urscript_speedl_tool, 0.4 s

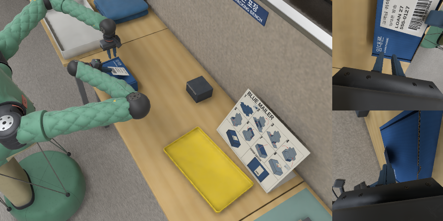R -311 1280 1269, 74 51 44, -43 86 -26, 0. L -307 1278 1391, -1 100 -1, -86 -2 -51, 22. Base. Camera 1421, 1 79 61, 100 -1 0

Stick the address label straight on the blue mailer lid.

speedl(in_tool([0.000, 0.071, 0.006, 0.00, 0.00, 0.00]), a=5) # right
rq_move(254) # right
speedl(in_tool([0.162, -0.012, 0.017, 0.00, 0.00, 0.00]), a=5) # left
rq_move(204) # left
set_base([0.000, 0.000, 0.000])
